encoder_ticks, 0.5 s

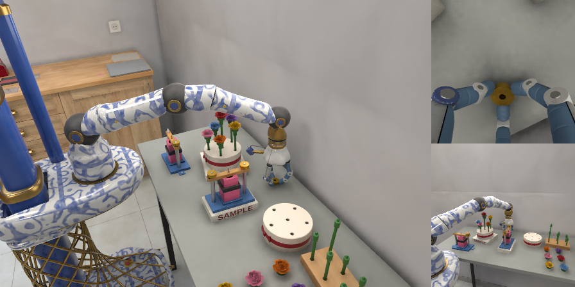R joints 29 67 5 44 -5 69 -46, 625 -299 15, 0 0 -100, 94 34 0, 23, tips 0 -20 146, 16 10 145, -17 10 146. Torso joints 536. Base. Camera 77 -1016 735, 35 77 -53, 90 -44 -5
2384,2806,2100,2551,1993,2837,1527,23,0,-20,146,16,10,145,-17,10,146,536,0,0,2048

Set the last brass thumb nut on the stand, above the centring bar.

2405,2656,2127,2703,1975,2837,1406,9,0,-7,139,1,1,137,0,0,136,536,0,0,2048
